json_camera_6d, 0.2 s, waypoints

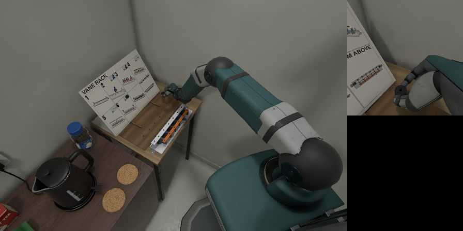R -59 -136 1145, -68 28 68, 29 -75 59, 10, tips 15 29 124, 16 65 125, 6 44 70. Base. Camera 878, 0 -62 -79
{"arm": {"position": [-0.059, -0.136, 1.145], "rotation": [-0.679, -0.596, -0.430, 0.286, -0.753, 0.592], "gripper": 0.010, "thumb": [0.015, 0.029, 0.124], "index": [0.016, 0.065, 0.125], "middle": [0.006, 0.044, 0.070]}, "base": [0.000, 0.000, 0.000]}

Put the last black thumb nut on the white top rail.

{"arm": {"position": [-0.062, -0.132, 1.107], "rotation": [-0.683, -0.584, -0.439, 0.265, -0.758, 0.597], "gripper": 0.000, "thumb": [0.016, 0.034, 0.123], "index": [0.016, 0.061, 0.124], "middle": [0.006, 0.044, 0.067]}, "base": [0.000, 0.000, 0.000]}
